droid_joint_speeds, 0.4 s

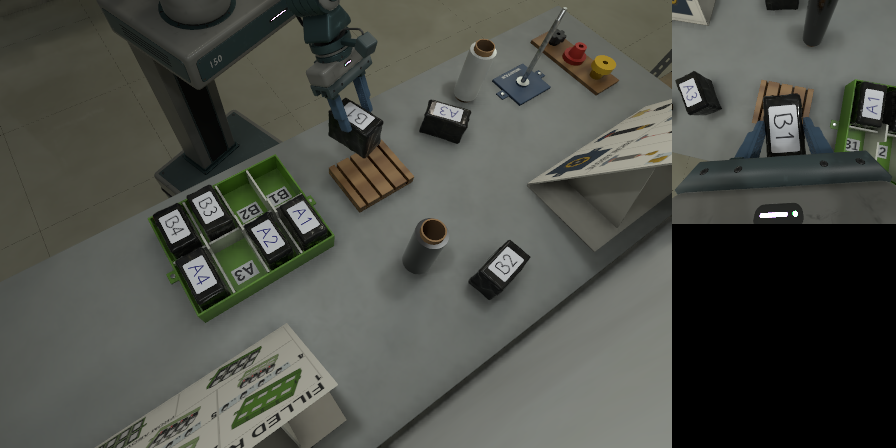R joints 38 28 40 135 74 -16 99, 511 -22 165, 45 -1 -89, -3 -100 0, 53. Torso joints 563. Camera 792 -460 741, -26 37 -89, 78 62 3

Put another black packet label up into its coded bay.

[0.64, -0.11, 0.04, 0.20, -0.51, 0.10, 0.35, 0.63, 0.000]
